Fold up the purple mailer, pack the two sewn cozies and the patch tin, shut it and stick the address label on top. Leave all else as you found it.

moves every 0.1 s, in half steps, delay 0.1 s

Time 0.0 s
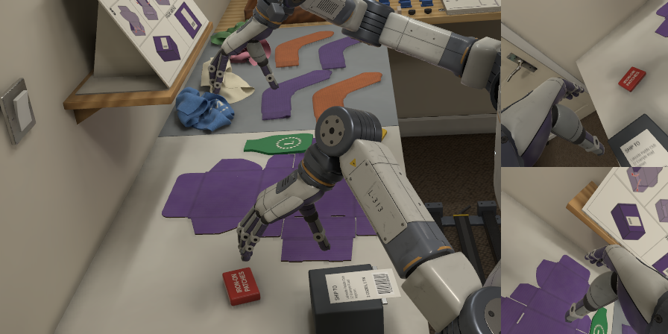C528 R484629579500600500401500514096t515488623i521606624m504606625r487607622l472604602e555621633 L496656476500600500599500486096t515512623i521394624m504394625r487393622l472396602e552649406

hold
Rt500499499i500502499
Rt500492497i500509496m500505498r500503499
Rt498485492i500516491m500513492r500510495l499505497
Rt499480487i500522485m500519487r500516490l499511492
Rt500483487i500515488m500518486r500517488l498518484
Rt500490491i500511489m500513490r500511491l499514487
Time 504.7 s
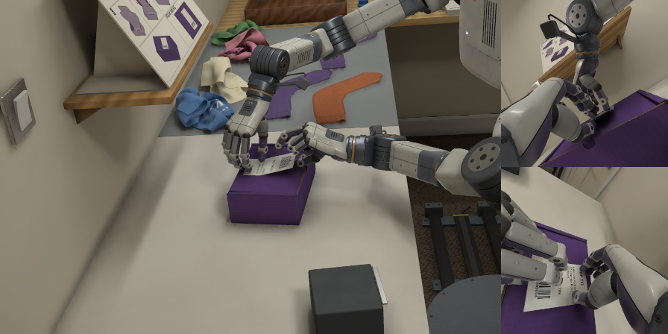C528 R483682597498600498437497422038t516520625i521573626m504574625r488574622l472576609e541646687 L502678592417553519551585488027t516477624i524434625m507435625r490459563l478461558e588653506

Lt499499500r500500502
Lt499498500
Rt499502500 Lt498497500r500500501l501500501
L505502498t498497501
L517500494t498497501
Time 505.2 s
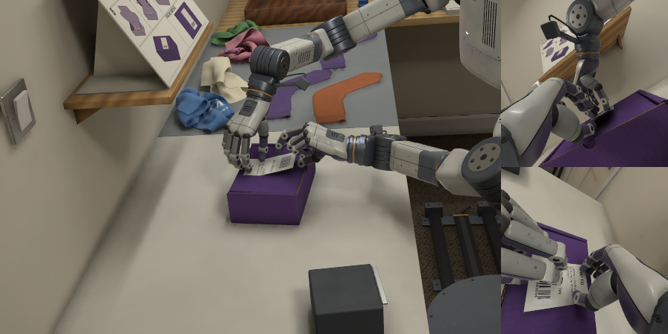C528 R483682597498600498437497422038t516520624i521573626m504573625r488574622l472576609e541646687 L502677592417553519552585488026t516475624i524434625m507435625r490460566l479461560e588653506

L527498491t498497500e512494485
L533496491
Rt497501501 L538492489t499499500
Rt497500501 L543490488t501500500
L548482486
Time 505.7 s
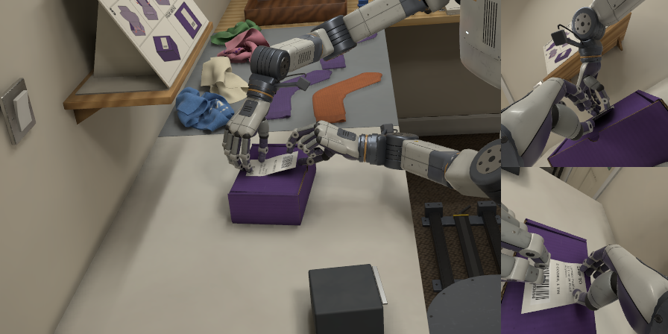C528 R484682596498600498437497422036t516522624i521573626m504573625r488574622l472576609e541646687 L509677590417553519552585488022t514472624i524434625m507435625r490460566l479461560e591652503

Rt497499501 L557476485e528488470
Rt497498500 L554476486e526486471
L545478489
Rt497497500 L526488493
L512494496
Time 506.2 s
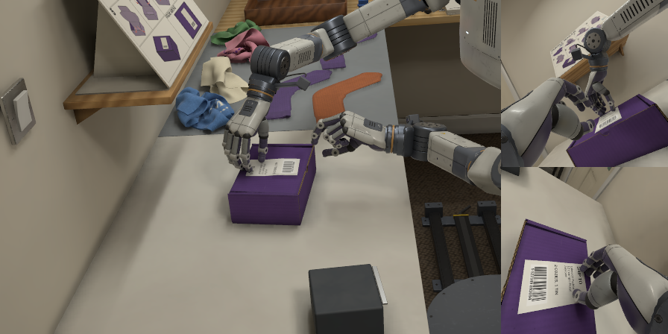C528 R484682596498600497437496423035t516522624i521573626m504573625r488574622l472576609e541646687 L523671587417553519552585488022t515472624i524434625m507435625r490460566l479461560e598650496

Rt497497500
Rt497496500
L496502500
Rt496496501
Rt496496501
Rt496495501 L496502500
L493504502
hold
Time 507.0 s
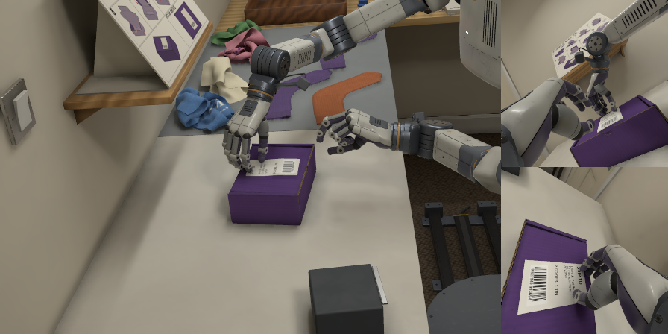C528 R484682596498600497437496423036t515522624i521573626m504573625r488574622l472576609e541646687 L524670587417553519552585488022t515472624i524434625m507435625r490460566l479461560e599650495

L496502500
Rt496494501
hold
R498516506
R498506506
R500494506t496493500
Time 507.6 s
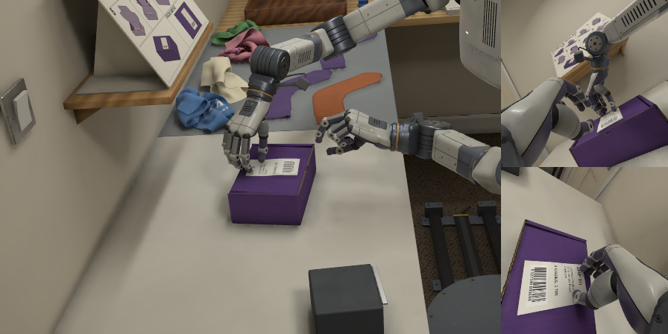C528 R483681596498600497437497423037t515521625i521573626m504573625r488574622l472576609e541646687 L524670587417553519552585488022t515472624i524434625m507435625r490460566l479461560e599650495

R509488504
R525484497t499498500
R542494490t502503500
R547508488t503505500
R533522491
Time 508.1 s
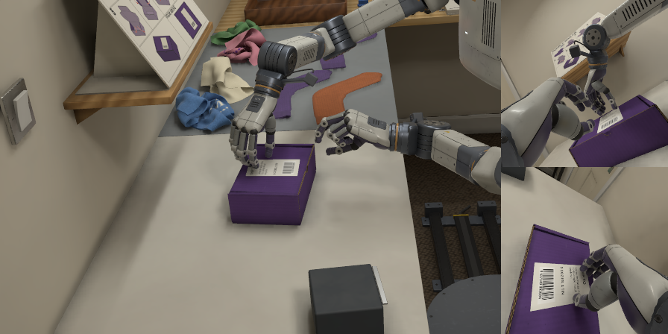C528 R490680595497600497437496423040t513518625i521573626m504573625r488574622l472576609e542647689 L524670587417553519552585488022t515472624i524434625m507435625r490460566l479461560e599650495

R514524497
R503518499
hold
R500502500t502501500
R502490501
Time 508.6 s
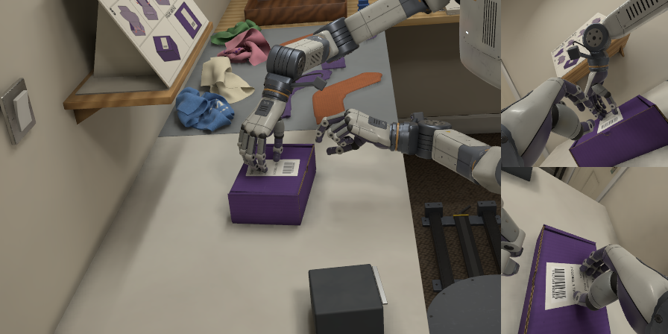C528 R492682595497600497437496423038t513520624i521573626m504573625r488574622l472576609e542648689 L524670587417553519552585488022t515472624i524434625m507435625r490460566l479461560e599650495

R512484496
R526484493
R540496490
R547510490
R531520490
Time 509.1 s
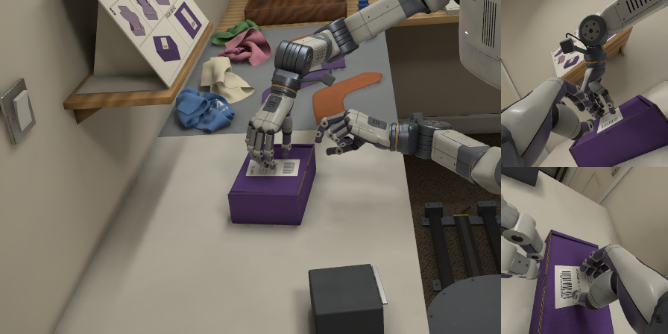C528 R498680593497600497437496423037t515521625i521573626m504573625r488574622l472576609e543648689 L524670587417553519552585488022t515472624i524434625m507435625r490460566l479461560e599650495

R515524495
R503518499t499500500
hold
Rt500499500
hold
hold
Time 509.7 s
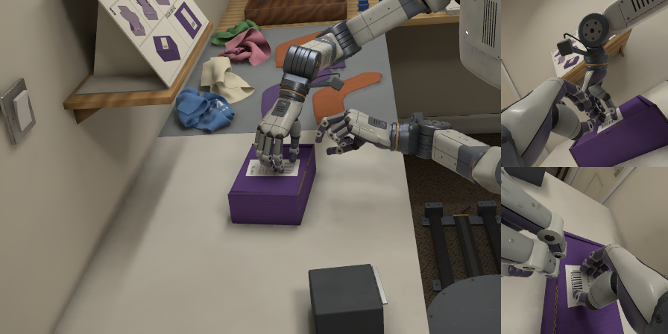C528 R501682592498600497437497423037t515521624i521573626m504573625r488574622l472576609e544651689 L524670587417553519552585488022t515472624i524434625m507435625r490460566l479461560e599650495

hold
R499486502t501486500i500512500m500512500r500512500l500511500 L504498474498500493500t500512500i500488500m500488500
R501462509500502500500t501470500i500524500m500521501r500521500l500522497 L510498444496498483500t500524500i500476500m500476500
R511448538497506501500t501464497i500533497m500529500r500528499l499528492 L519496411493498472500t500529500i500472500m500473500e555430433
R527456576497510501500t500472494i500531493m500532495r500525497l500523488e514480576 L529496394494498466500m500480500e574410429
R533470611500512500500t499483493m500522494r500518496l500515491 L534498382493496461500e589400429
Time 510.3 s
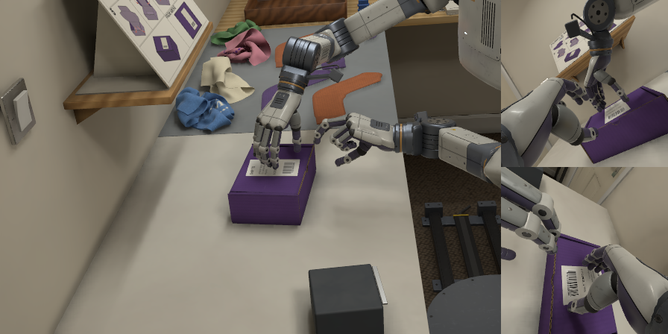C528 R502676597498600497435496424094t516490624i521601625m504597626r487598622l472600605e544648696 L526671574425564517563577486072t515496625i524409626m507410626r490460566l479461560e609638484

R537480623500514500500m500513495r500514495 L536500383492496459500e599400441
R539488624500514500500t500497498r500508497l499506496 L537502384491496456500
R539488624500514500500t501499499l500503498 L542502383490496453500
R537488619501514498500 L547498392492496454500
R534488613501514498500t499500500 L549494399493496457500
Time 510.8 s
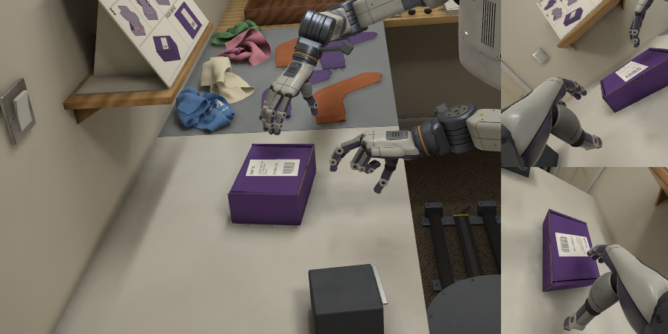C528 R511671627496600497426495432096t516479618i521615619m504615621r487615617l472612596e559641724 L537672545453588509586548484083t515503624i524404626m507404626r490460566l479461560e634616474

R533488606500512500500t499500500 L552488413492496459500
R532490602500512500500 L554484420492496459500
R531490604500512500500 L557480429492496459500
R533488611501512498500 L552478441494496464500
R534488613501514498500 L544480457496498471500
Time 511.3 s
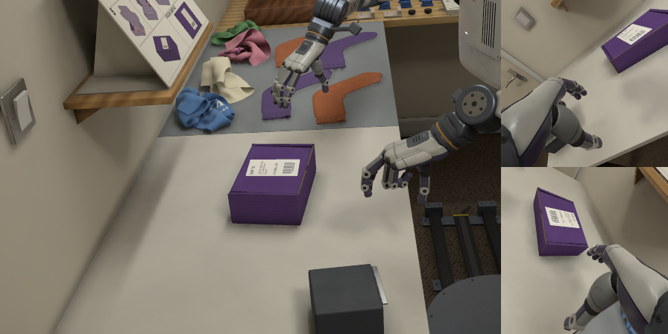C528 R518668650495600497420494440096t515479618i521615619m504615620r487616617l472612597e576629742 L550669526482598503597519486083t515503624i524404626m507404626r490460566l479461560e650610475

R532490597500512500500 L526488478
R524492571500508500500 L509496493498500493500
R511496538
L498502499
hold
